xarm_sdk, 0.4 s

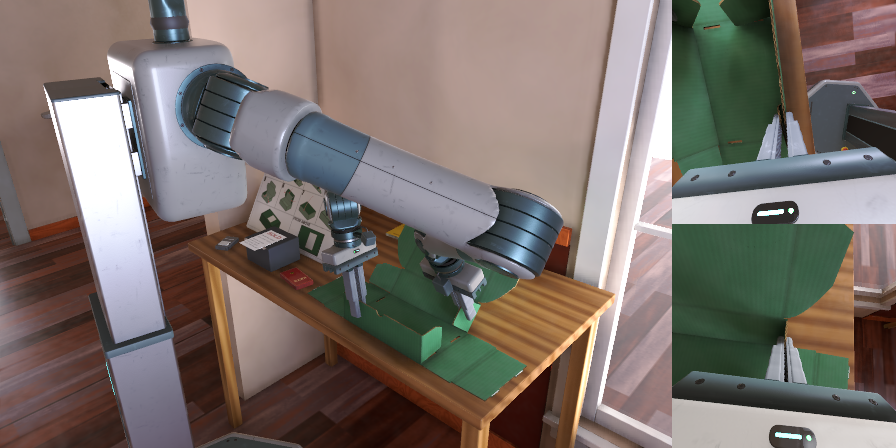R 544 -273 58, 45 8 -89, 19 -98 0, 2. L 357 -112 45, 3 -16 -99, -98 -21 0, 10. Base. Camera -185 -1005 729, 44 80 -41, 87 -50 -4
right.set_servo_cartesian([544.2, -273.0, 58.1, 179.9, -27.3, 10.8])
right.set_gripper_position(14)
left.set_servo_cartesian([357.3, -112.3, 44.9, 179.9, -9.5, -77.9])
left.set_gripper_position(65)
base.move(0.0, 0.0, 0.0)

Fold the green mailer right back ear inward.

right.set_servo_cartesian([526.8, -276.7, 54.9, 180.2, -46.7, 10.9])
right.set_gripper_position(0)
left.set_servo_cartesian([357.2, -112.4, 45.0, 180.3, -9.8, -78.0])
left.set_gripper_position(0)
base.move(0.0, 0.1, 0.0)
